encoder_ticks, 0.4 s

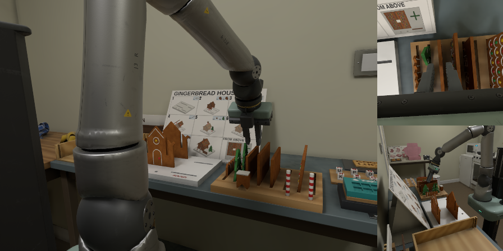R joints -17 0 -34 121 14 35 -26, 487 -109 123, 43 0 -90, -1 -100 -1, 20. Torso joints 399. Base. Camera -213 -270 299, 87 47 -18, 47 -88 -4
1857,2052,1658,3425,2204,2443,1747,20,399,0,0,2048

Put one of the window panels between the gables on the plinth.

1871,2100,1664,3447,2280,2385,1674,20,399,0,0,2048
